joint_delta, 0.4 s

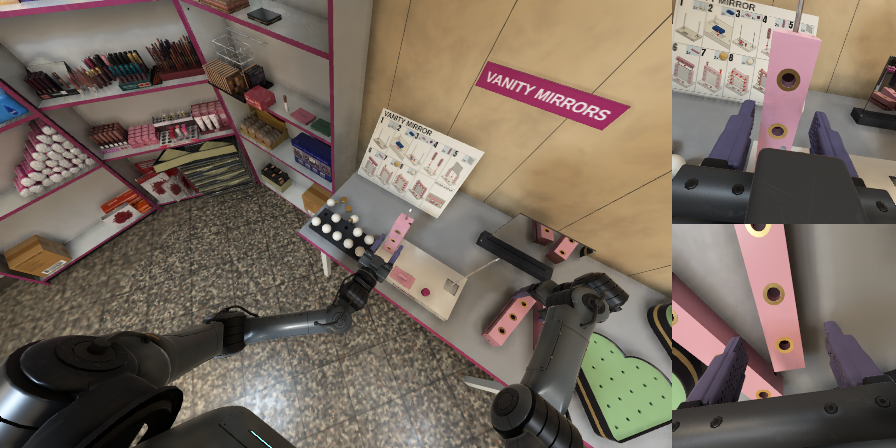R joints 41 11 12 48 18 -91 -13, 619 -439 98, 0 0 -100, 37 93 0, 76. L joints 10 11 -56 85 46 -4 16, 567 25 164, 99 -14 0, -14 -99 0, 56. Torso joints 580. Base. Head 29 61. Camera 217 32 835, 43 24 -87, 49 -87 0

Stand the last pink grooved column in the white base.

R517499527399476589507488 L500500500500500500500500 B500500500
